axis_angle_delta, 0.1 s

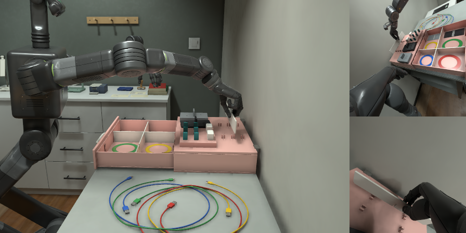R 728 -230 968, 10 -3 -99, 96 -27 11, 0, tips 15 40 124, 24 54 126, 6 55 125, -10 40 59, -21 40 53. L 458 215 1015, 0 0 -100, -57 82 0, 96, tips 15 12 123, 21 -106 124, 4 -106 125, -13 -107 122, -28 -104 102. Base. Camera 263 -1283 1324, 21 93 -31, 98 -22 0

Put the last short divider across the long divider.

right position: -3.8 0.3 2.4; rotation: 0.06 -0.01 -1.00 8.8; thumb: 0.2 1.6 -0.6; index: -0.2 -0.8 -0.3; middle: 0.0 -0.7 -0.3; ring: 0.0 0.1 -0.2; little: 0.0 0.0 -0.1
left position: -0.1 0.0 0.0
base: 0.0 0.0 0.0
